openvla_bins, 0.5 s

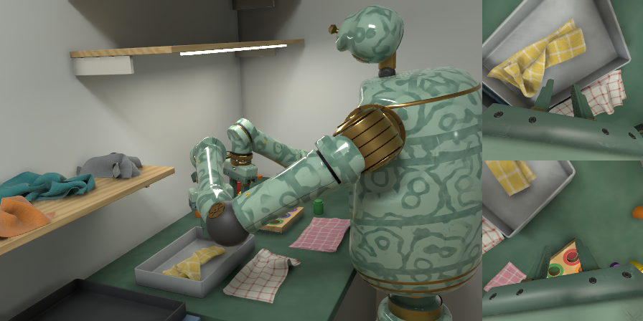R -9 122 1459, -6 96 29, -59 -27 76, 45. L -72 187 1260, 5 97 24, 96 -11 25, 33. Base. Camera 579, -5 -97 -24

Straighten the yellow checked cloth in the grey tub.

112 143 86 124 91 107 104 116 136 94 132 188 143 91 128 128 128
